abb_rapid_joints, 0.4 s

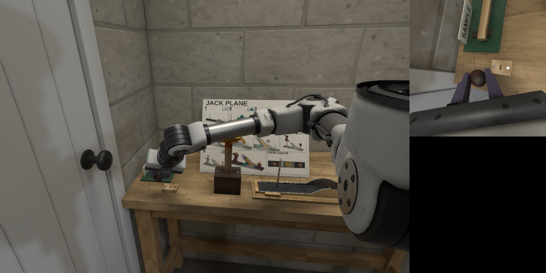R joints 53 87 -100 119 -136 69 103, 799 52 905, 64 2 -76, -33 -89 -31, 28. Torso joints 669. Base. Camera 208 273 1294, 76 -52 -39, -57 -82 -1
MoveAbsJ [53.3,86.7,-99.7,119.4,-136.5,68.7,103.1], vmax, fine, tool0;
g_MoveTo 28.4;
Set_torso [669.2];
Set_base [0.0,0.0,0.0];

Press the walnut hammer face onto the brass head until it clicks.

MoveAbsJ [62.1,83.6,-94.0,126.3,-130.2,71.1,112.7], vmax, fine, tool0;
g_MoveTo 0.4;
